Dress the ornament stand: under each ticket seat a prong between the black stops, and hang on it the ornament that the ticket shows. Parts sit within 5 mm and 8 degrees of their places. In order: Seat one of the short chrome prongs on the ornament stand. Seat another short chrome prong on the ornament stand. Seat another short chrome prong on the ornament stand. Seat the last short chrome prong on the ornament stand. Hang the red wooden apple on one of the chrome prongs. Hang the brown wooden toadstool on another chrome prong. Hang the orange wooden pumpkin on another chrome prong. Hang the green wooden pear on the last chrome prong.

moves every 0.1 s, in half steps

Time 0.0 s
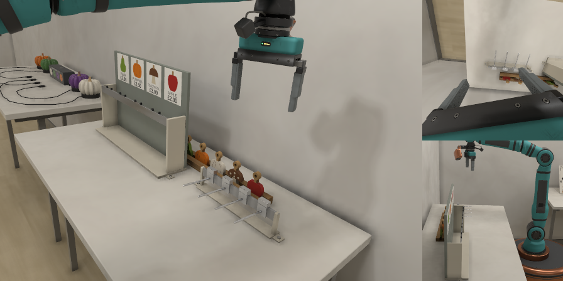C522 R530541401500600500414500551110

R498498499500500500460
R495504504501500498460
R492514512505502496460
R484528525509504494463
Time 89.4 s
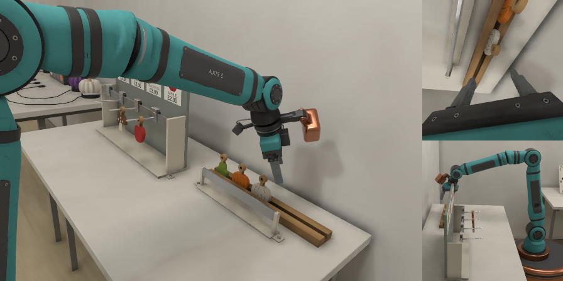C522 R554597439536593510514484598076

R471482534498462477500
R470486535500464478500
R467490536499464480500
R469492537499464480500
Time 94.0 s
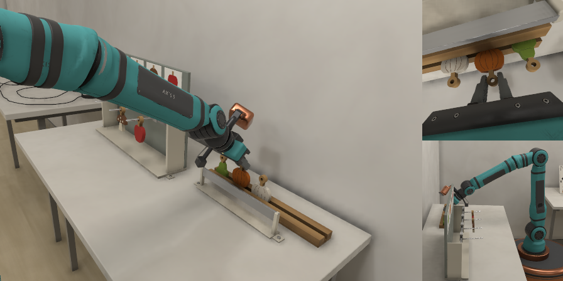C522 R534605464553572545435500576022

R485418493
R467404488
R438412486
R407436482
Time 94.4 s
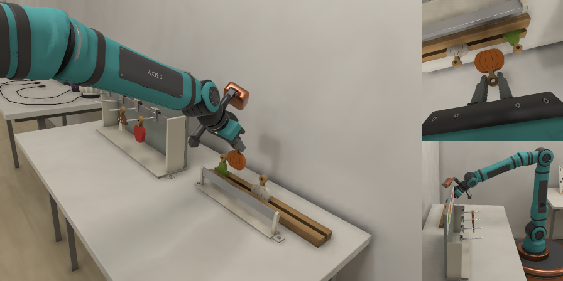C522 R527589462553572545435500576022

R384466484499500502500
R372486484
R369494485
R369498485499500502500
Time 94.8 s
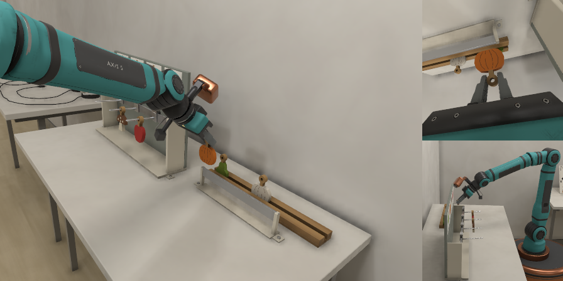C522 R504586459553572545435500576022

R368498486
R368500486498500503500
R369498485
R369498485
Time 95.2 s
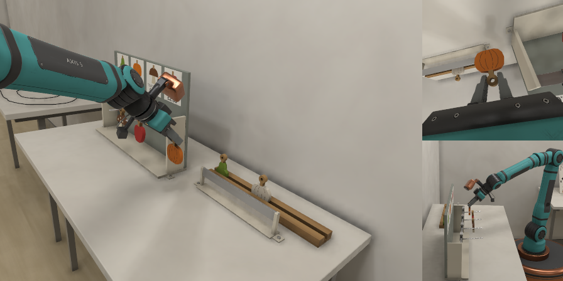C522 R480586457553573544436500577022

R370498492
R370498499498498503500
R371498512
R371498523
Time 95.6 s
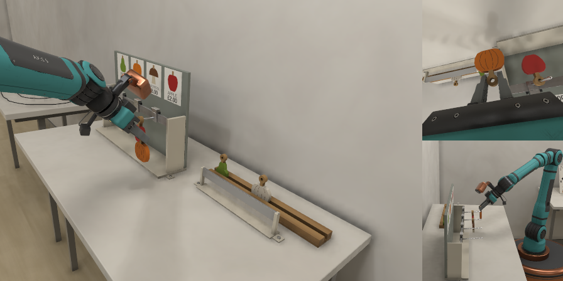C522 R457586458552573544435501576022

R373498537
R379498551498500503500
R388498566
R396498580
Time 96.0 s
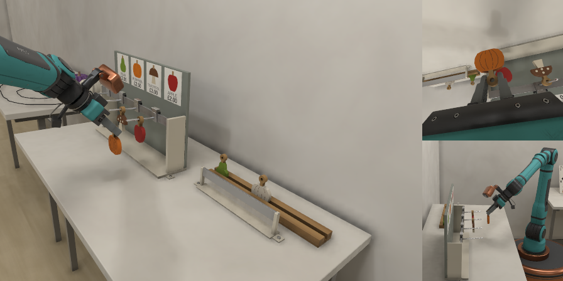C522 R436586467551574543435501576022

R404498590
R413498598501500503500
R422498602
R427496605499498502500
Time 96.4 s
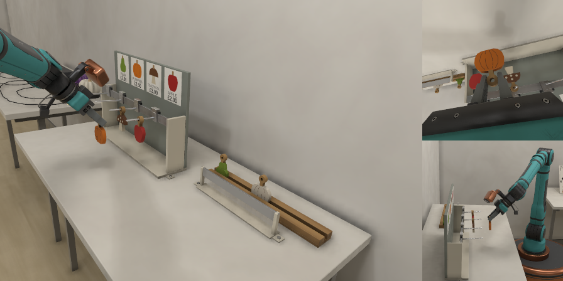C522 R420586485551575542436500576022

R429496606499498502500
R431496608
R432496606501500503500
R438496600
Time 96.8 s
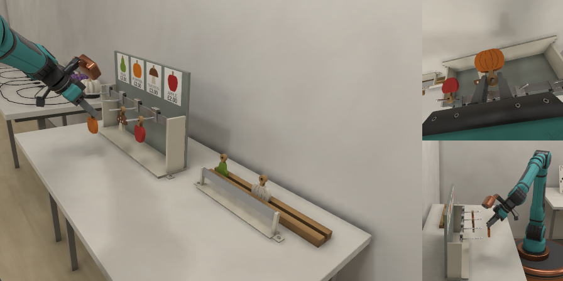C522 R407585505550576542435500576022

R444496587
R454496571
R466494552
R478494534
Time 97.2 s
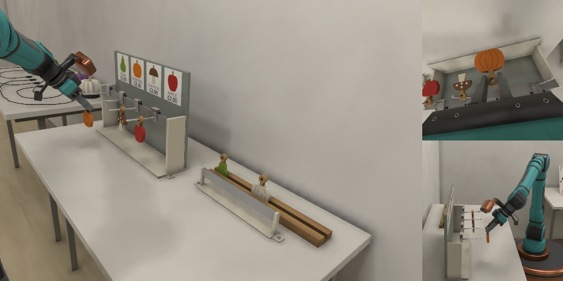C522 R399585518550576542435500576022

R488496518
hold
hold
hold
R499496497499500502500
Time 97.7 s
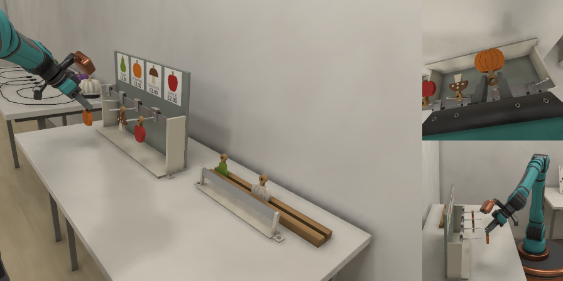C522 R398585520549576542435500576022

R499496497
hold
hold
R507488500
R517480504
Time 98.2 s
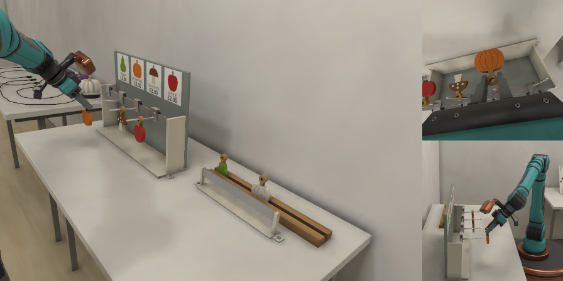C522 R398585520549577542435500576022

R523480508
R526486512
R525494516501500498500
R526498519
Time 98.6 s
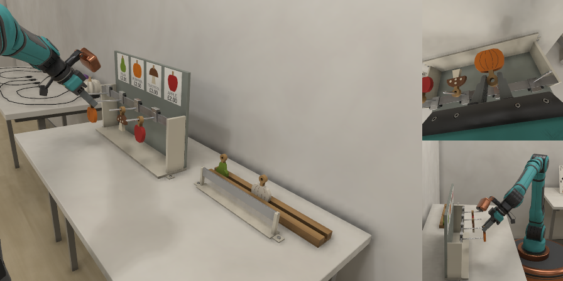C522 R402583523549577542435500576022

R528498523
R531500525
R536500528
R538502529
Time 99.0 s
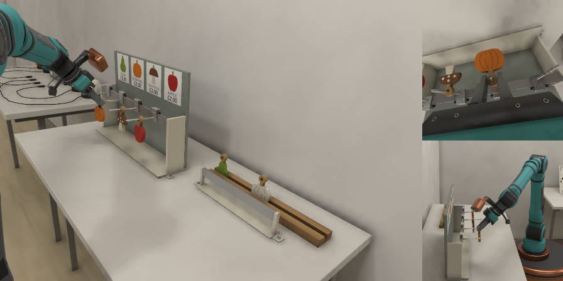C522 R408583528549576542435500576022

R534502524
R527500517
R515498510
hold
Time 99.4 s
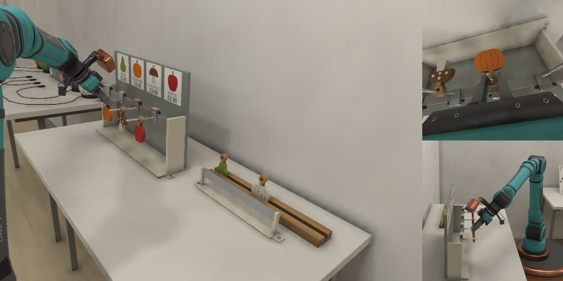C522 R413584532549576542435500576022

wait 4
R502498497
hold
R502496497
hold
hold
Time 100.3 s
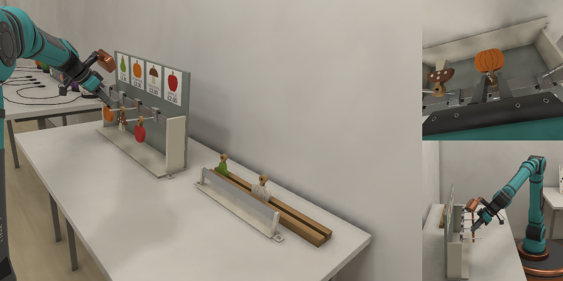C522 R413584532549576542435500576022

R500496496500500500526
hold
hold
R501498498
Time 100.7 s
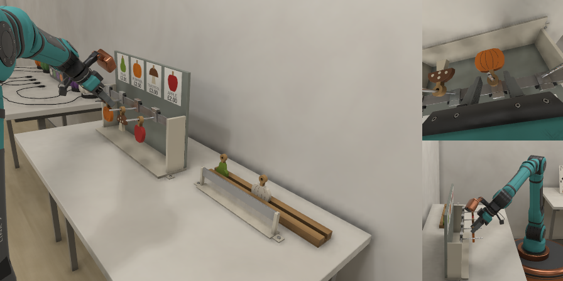C522 R413584532549576542435500576048

hold
hold
hold
hold
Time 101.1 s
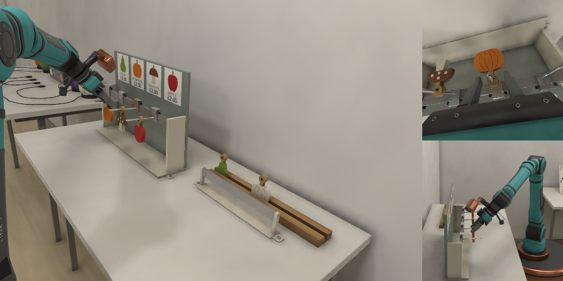C522 R413584532549576542435500576048

hold
hold
hold
R494496491
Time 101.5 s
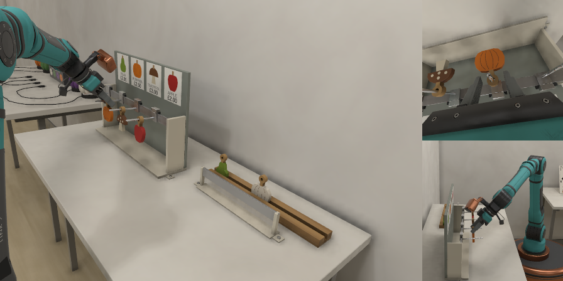C522 R413584532549576542435500576048

R485494483
R469490470
R453488458
R444486443
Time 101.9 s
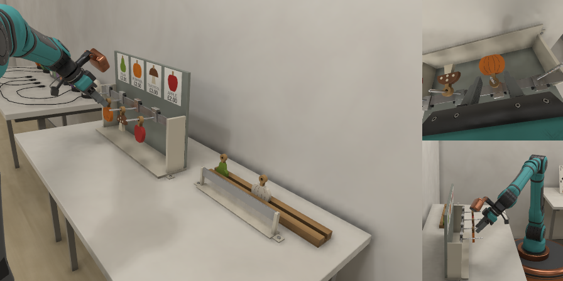C522 R407583526549576542435500576048

R444484428
R474480419
R519476412
R563474410
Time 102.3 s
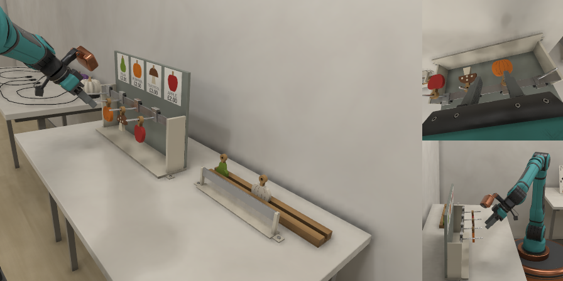C522 R404580512550576542435500576048

R585474409500500500500
R590474413501500498500
R591474414
R593474415
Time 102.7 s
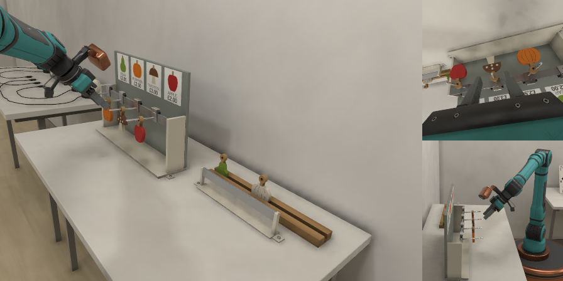C522 R421576496550576543435500576048

R593474415
R594474413501500498500
R592474412
R591472414
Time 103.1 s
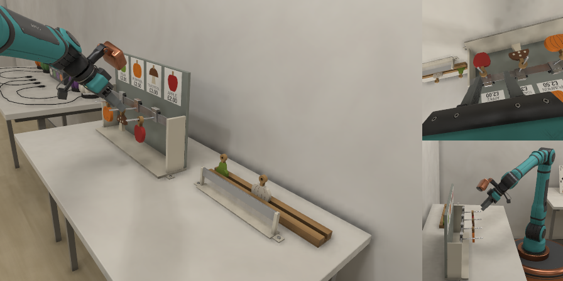C522 R438571481550575543435500576048

R593474415501502498500
R597478420
R601484425
R607492434501500498500
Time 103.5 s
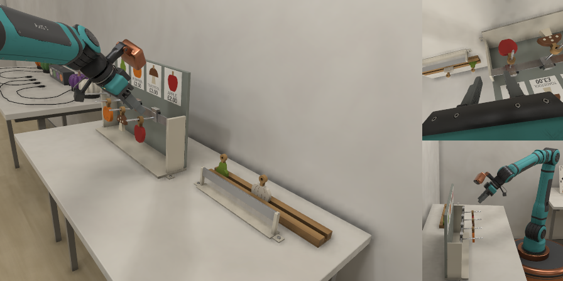C522 R456568467550575543435500576048

R612502444502500497500
R618516462
R617526481
R617538499
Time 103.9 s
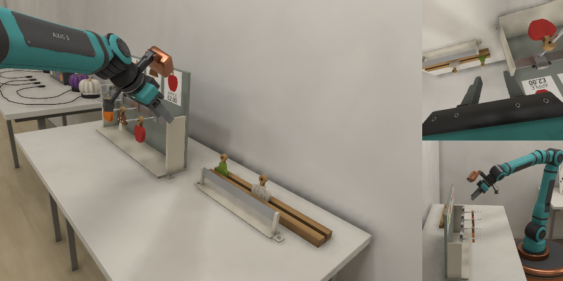C522 R477571460551574544435500576048

R612548515502502497500
R607556529
R602562542
R597564549501500498500
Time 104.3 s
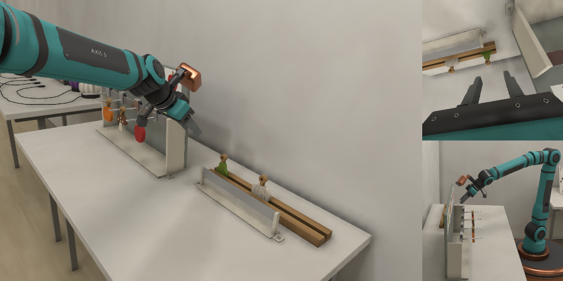C522 R496582466552573544435500576048

R595564552
R589562550502500497500
R584560547
R572552539
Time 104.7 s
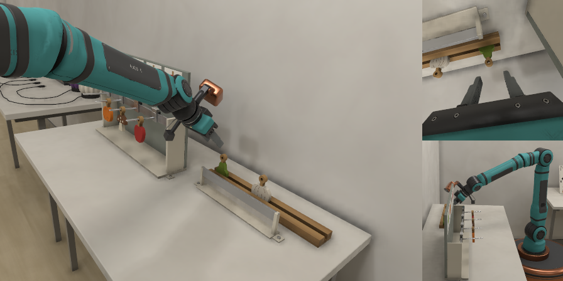C522 R513594475553572545435500576048

R559540534
R542528523
R526518515
R513508506
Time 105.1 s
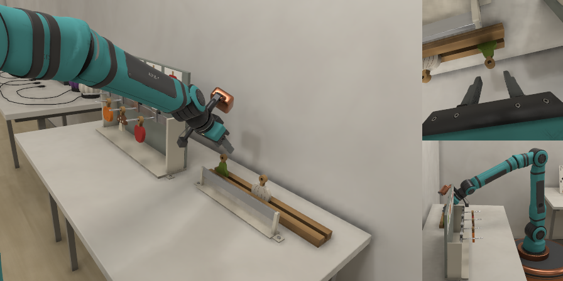C522 R520599479553572545435500576048

R506502502
hold
hold
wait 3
R498508499
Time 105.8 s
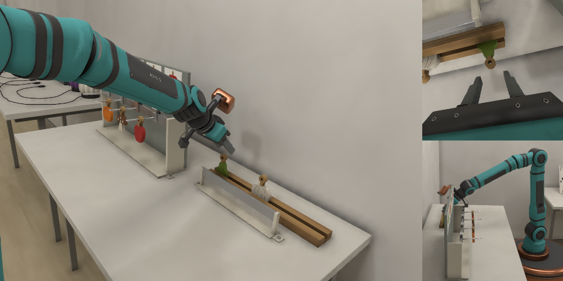C522 R521600480553572545435500576048

R497520501
R497534501
R498542499
R498538499
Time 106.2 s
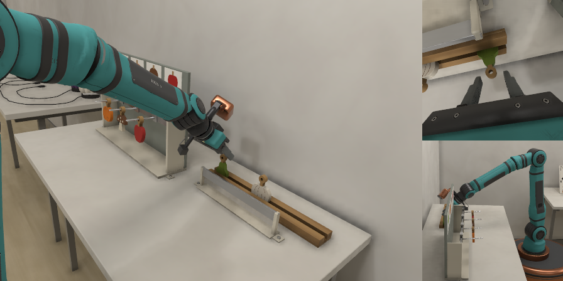C522 R521606480553572545435500576048

R498528499
R498514499
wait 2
R498498499
hold
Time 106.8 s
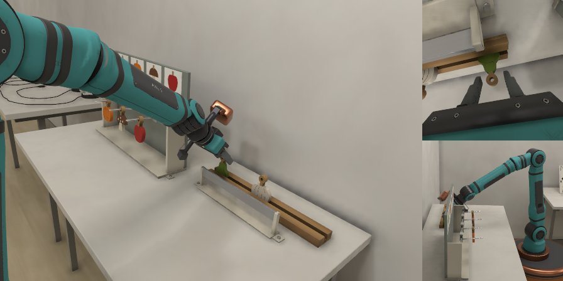C522 R520609480553572545435500576048

R498498499500500500460
R499498497500500500460
R499498497500500500460
hold
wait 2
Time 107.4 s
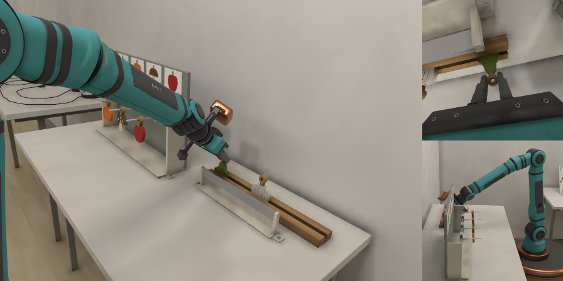C522 R520609480553572545435500576022

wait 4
R498498499
hold
hold
R498492499
R498478499
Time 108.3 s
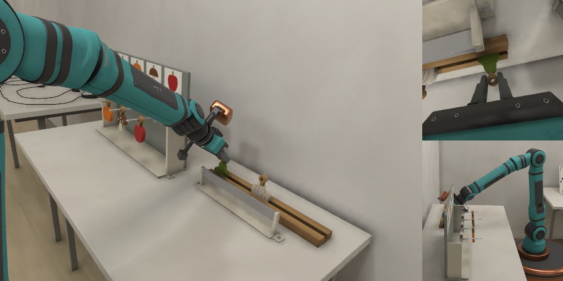C522 R520609480553572545435500576022

R498456499
R498434496
R488418490
R469404478
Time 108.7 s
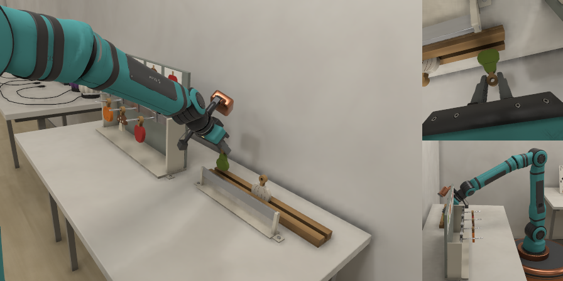C522 R520599480553572545435500576022

R443414463
R416436450
R398466441
R389486436499500502500
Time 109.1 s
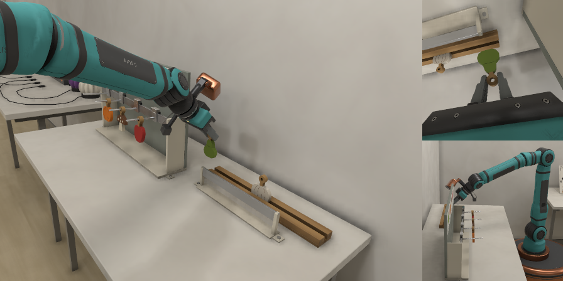C522 R506587472553572545435500576022

R386496433
R386498433
R385500435
R383500438498500503500
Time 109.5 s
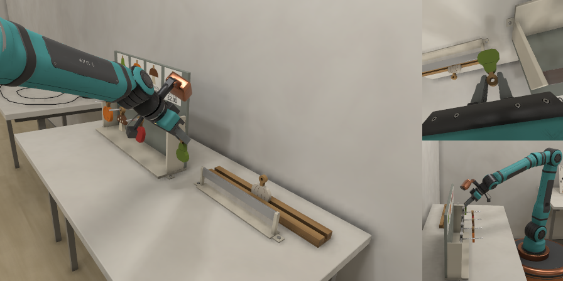C522 R486587460553572545435500576022

R379500448
R376500460
R373498480
R370498502498498503500
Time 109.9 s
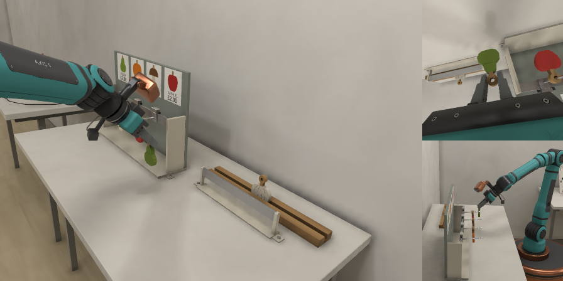C522 R463587452553573544436500576022

R373498527
R380498549
R391498570
R400498585499500502500
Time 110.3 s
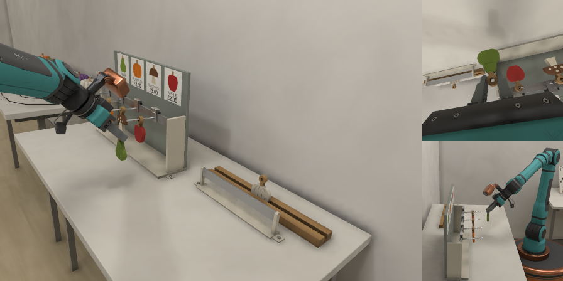C522 R442586459552574544435500576022

R408498598
R415498602499500502500
R420496605
R421496604501500503500
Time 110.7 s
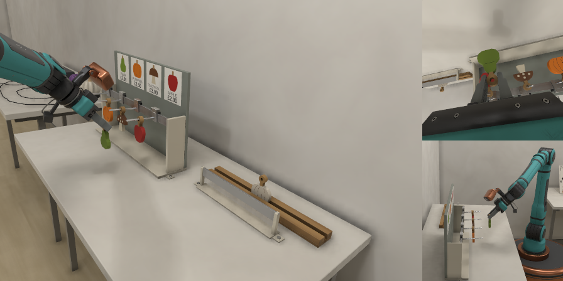C522 R426586478551574543435501576022

R423496605
R421496604501498503500
R424496603499498502500
R422496602
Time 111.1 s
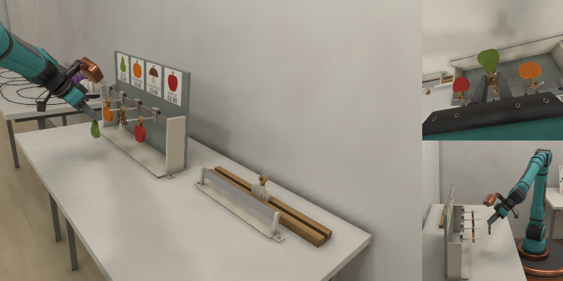C522 R411586497550575543435500576022

R424496603
R422494602
R424494603499500502500
R424494603
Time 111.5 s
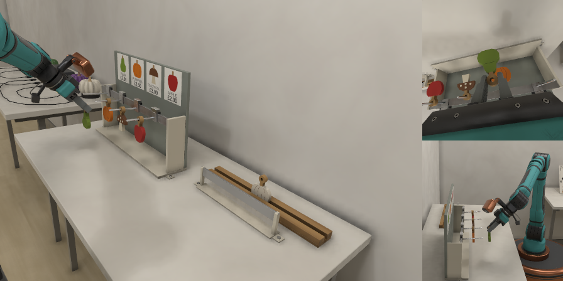C522 R397586517550576542435501576022

R426496600
R429496595502500501500
R437496583
R448496569
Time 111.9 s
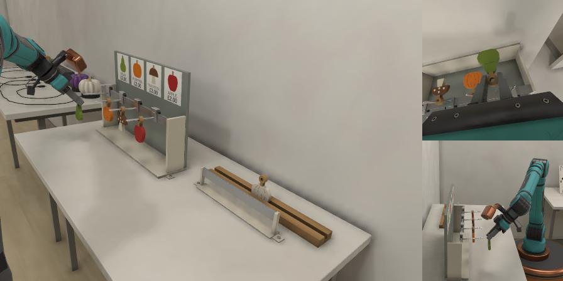C522 R384585535549576541435501576022

R463496550
R477494533
R486494517
hold
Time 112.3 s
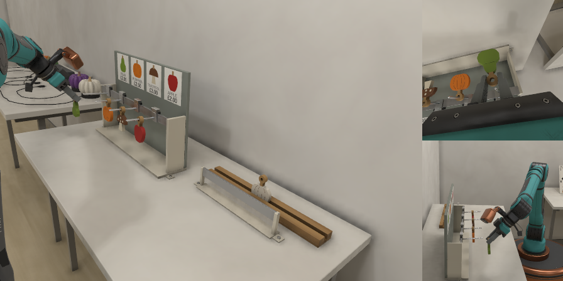C522 R379585542549576542435500576022

hold
hold
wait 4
R507488500
R515480503
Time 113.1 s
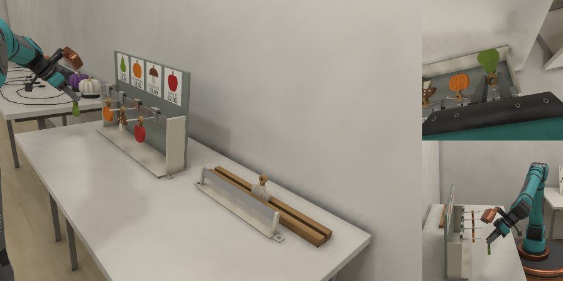C522 R379585543549576542435500576022

R522478507499500502500
R526484512
R527492517500500500500
R526498519
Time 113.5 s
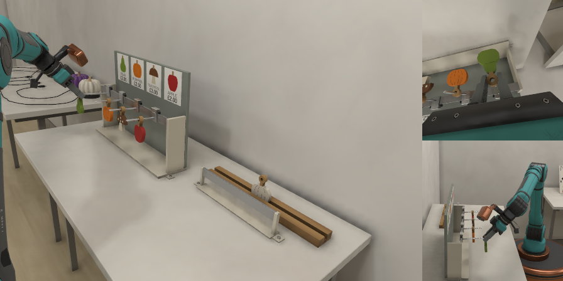C522 R383583545549577541435500576022

R527498520
R531500522
R536500528
R539502532
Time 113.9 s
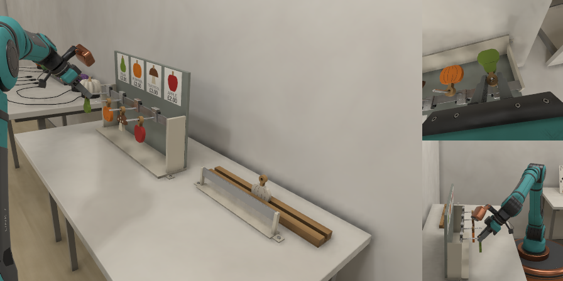C522 R388583550549577542435500576022

R535502527
R526500519
R516498508
hold
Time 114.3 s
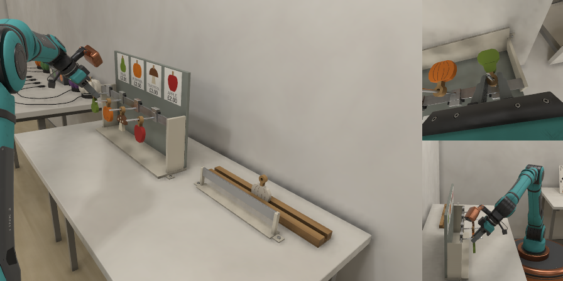C522 R393584554549577542435500576022

hold
hold
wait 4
R502496497500500500526
hold
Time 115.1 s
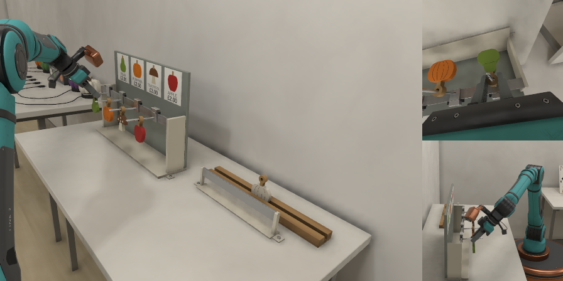C522 R394584554549577542435500576030

hold
R499496497
hold
hold
